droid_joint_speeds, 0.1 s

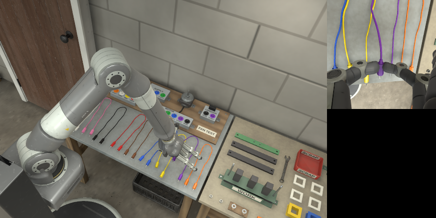R joints 34 40 -6 118 7 7 38, 467 -352 87, 18 -21 -96, 3 -98 22, 5, tips 0 -16 158, 30 111 168, 0 12 160, -30 109 169. Torso joints 844. Base. Camera -219 -559 1289, 59 25 -77, 46 -89 6

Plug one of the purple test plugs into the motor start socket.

[0.64, -0.07, 0.88, 0.31, 0.16, -1.21, 0.26, 1.00, 0.000, 0.000, 0.000, 0.000, -0.042, 0.024, 0.000, -0.011, -0.009, 0.000, -0.024, 0.015, 0.000, 0.000, 0.000, 0.00]
